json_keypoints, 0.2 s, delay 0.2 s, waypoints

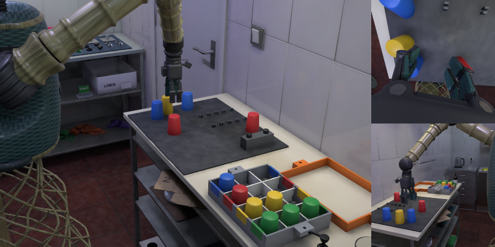R 653 182 124, 0 0 -100, 0 -100 0, 66. Base. Camera 227 -1512 841, 25 87 -44, 96 -27 1
{"arm": {"points": [652.7, 182.5, 244.4, 652.3, 225.4, 124.3, 652.7, 139.0, 124.5]}, "base": [0.0, 0.0, 0.000]}

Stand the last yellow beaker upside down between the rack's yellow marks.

{"arm": {"points": [648.3, 260.3, 244.3, 640.6, 303.1, 124.4, 655.6, 217.9, 124.2]}}
